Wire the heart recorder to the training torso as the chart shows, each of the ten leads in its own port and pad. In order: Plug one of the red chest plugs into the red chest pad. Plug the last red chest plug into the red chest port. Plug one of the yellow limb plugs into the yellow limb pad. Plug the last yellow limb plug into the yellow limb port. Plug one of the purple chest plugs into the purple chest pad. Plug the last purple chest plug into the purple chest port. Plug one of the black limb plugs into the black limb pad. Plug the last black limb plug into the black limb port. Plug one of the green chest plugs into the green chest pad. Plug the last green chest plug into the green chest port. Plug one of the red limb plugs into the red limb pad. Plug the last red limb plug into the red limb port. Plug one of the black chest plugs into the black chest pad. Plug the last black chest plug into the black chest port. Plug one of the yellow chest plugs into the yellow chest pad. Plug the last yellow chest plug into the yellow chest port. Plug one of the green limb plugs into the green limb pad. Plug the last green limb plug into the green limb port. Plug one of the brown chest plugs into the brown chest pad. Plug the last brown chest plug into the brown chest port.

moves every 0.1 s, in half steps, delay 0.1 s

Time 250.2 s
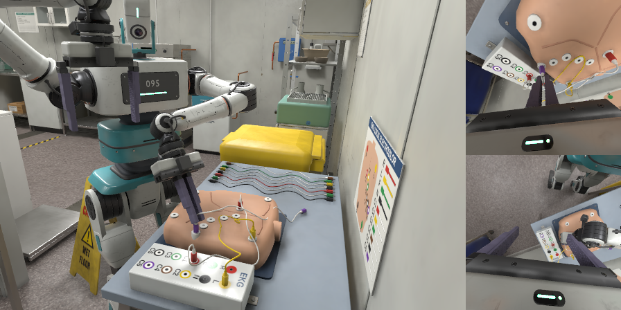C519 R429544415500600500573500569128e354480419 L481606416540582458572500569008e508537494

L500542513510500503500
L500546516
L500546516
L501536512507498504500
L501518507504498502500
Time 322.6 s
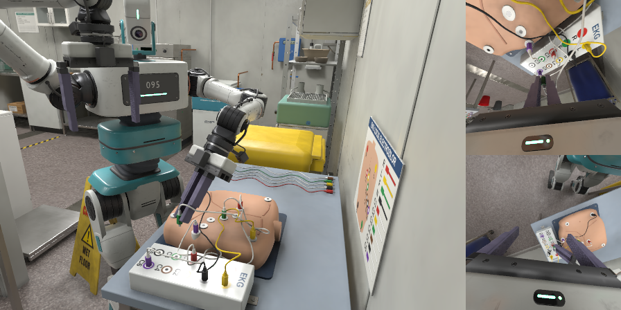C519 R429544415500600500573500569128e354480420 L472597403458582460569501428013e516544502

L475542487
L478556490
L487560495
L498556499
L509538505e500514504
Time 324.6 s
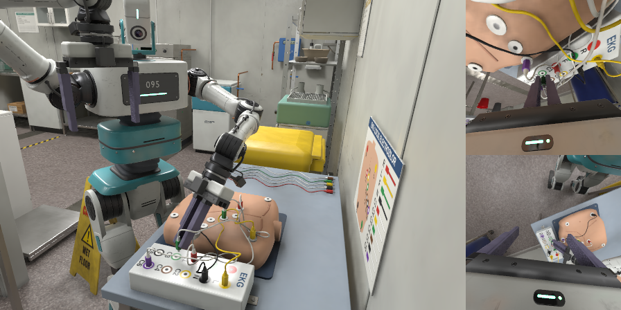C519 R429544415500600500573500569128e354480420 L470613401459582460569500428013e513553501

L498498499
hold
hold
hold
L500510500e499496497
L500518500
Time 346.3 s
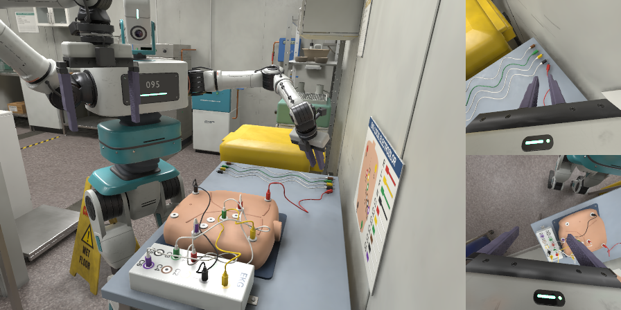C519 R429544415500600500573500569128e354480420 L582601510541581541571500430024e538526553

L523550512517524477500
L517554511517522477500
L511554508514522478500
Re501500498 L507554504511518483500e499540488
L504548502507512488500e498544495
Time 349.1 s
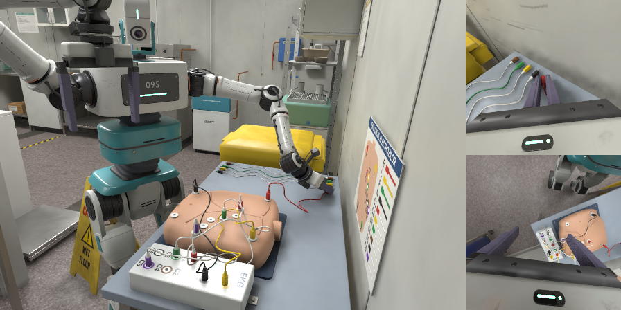C519 R429544415500600500573500569128e354480420 L600632521571557540549500413013e538546551

L497458496498498504500
L494428490494492508500
L485410481489486517500
L476406469489484521500e503446506
L466412454486482522500e500450487
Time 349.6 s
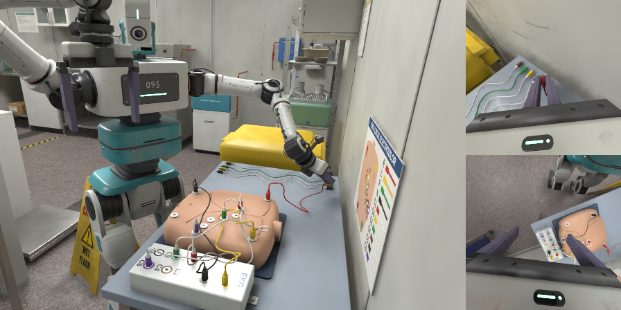C519 R429544415500600500573500569128e354480420 L599618519565564541554499416013e539538555

L457422441484482521500
L450432432484482521500
L442444426484482521500
L439454419482482520500
L437464414480480521500
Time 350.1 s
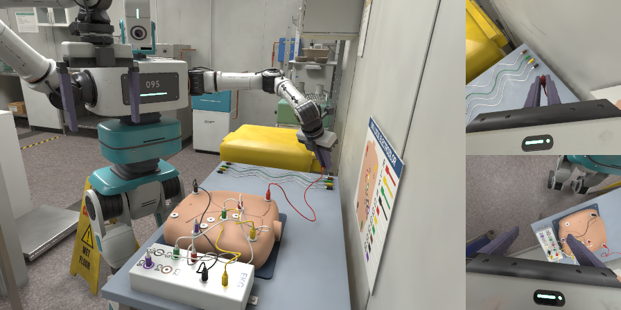C519 R429544415500600500573500569128e354480420 L586597502543582539567500426013e538528548

L435470410478480520500e488486441
L433478409479482518500e485488447
L431482409477482517500e485492447
L429488408477480517500
L430492406475480516500
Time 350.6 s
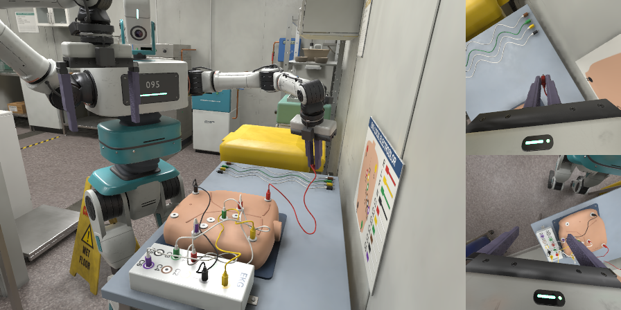C519 R429544415500600500573500569128e354480420 L568589478520594527580500440013e535525532

L430498406475482516500
L430500406474482515500
L430502406472480514500
L429502408473480513500e488506475
L430504406474482511500e486508475
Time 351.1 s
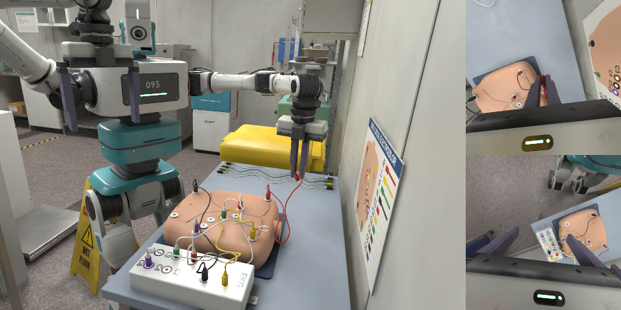C519 R429544415500600500573500569128e354480420 L550588454504600508589500454013e530528521

L430508406472482510500e489516478
L430512406471482512500e490518481
L431514409470482509500
L431520409471480507500
L433524409471482507500
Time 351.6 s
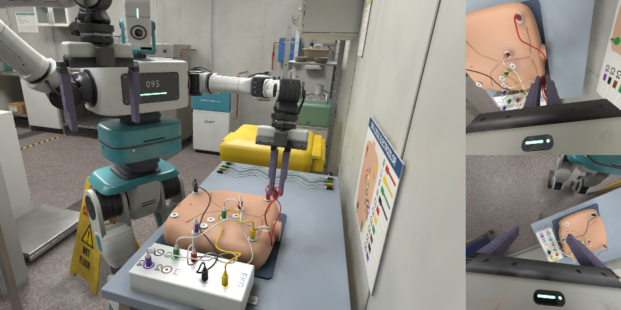C519 R429544415500600500573500569128e354480419 L529591425494598479596500473013e527532514

L435532413471482507500
L438542417470482505500e486532483
L444554427471482503500
L455566440472482501500
L468568458477488501500
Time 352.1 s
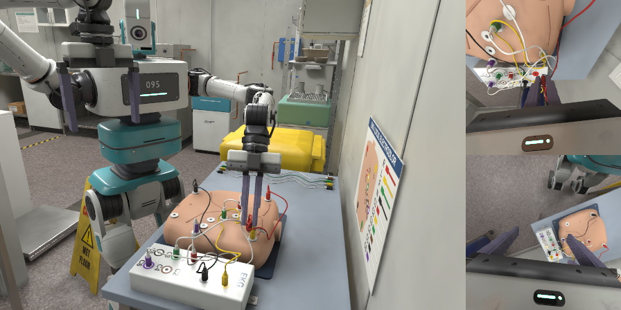C519 R429544415500600500573500569128e354480420 L511601402496588453600500491013e522541508

L485562478486492501500
L491544486493496501500
L488520484
L485506481
L484500480
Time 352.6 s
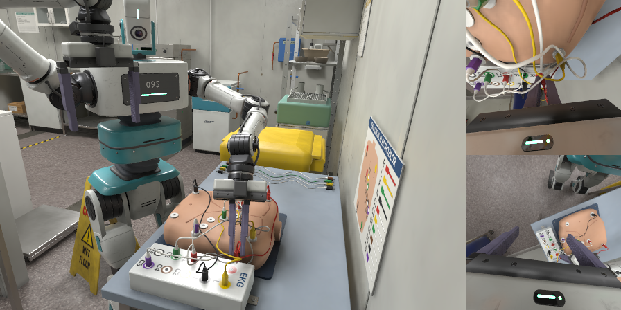C519 R429544415500600500573500569128e354480420 L505614394498582443600501498013e519551507

L488500484
L495500493
hold
hold
L502500501
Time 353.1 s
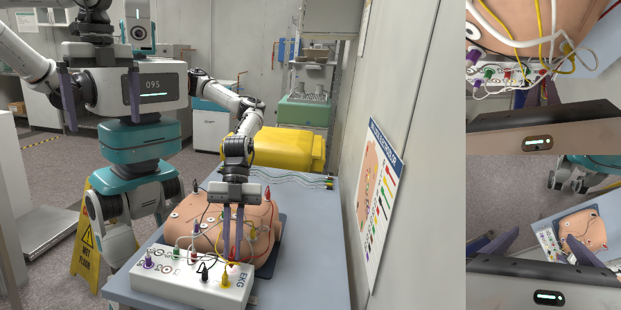C519 R429544415500600500573500569128e354480420 L503615391498582443600500498013e516551503

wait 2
L502502501
L502504501
L502508501
L502510501
L502512501501500498500
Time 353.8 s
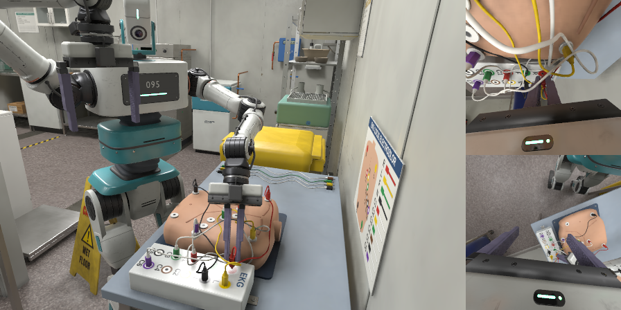C519 R429544415500600500573500569128e354480420 L503616391498582443600500498013e516551504

L501514503
L501512503
L503510504503498499500
hold
hold
L504518505504500500500
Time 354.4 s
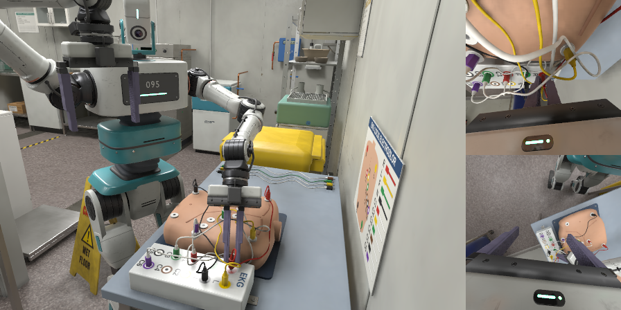C519 R429544415500600500573500569128e354480420 L503617391499582442600500498013e516552504

L505526507
L507532508507498499500
L508538511510498498500
hold
L508526511
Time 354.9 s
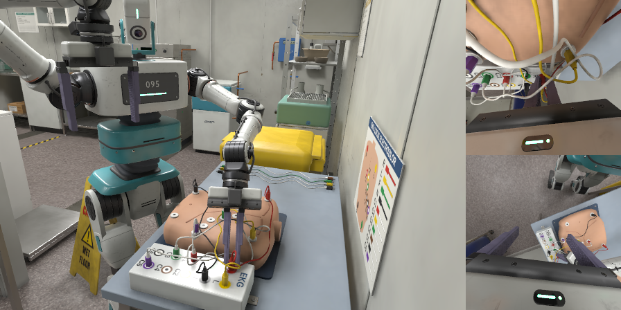C519 R428544415500600500573500569128e354480420 L503619391498582443600500498014e515553503

L504514505505498498500
L502500501500498500500e503492499
L502498501
L502496501500500500500
hold
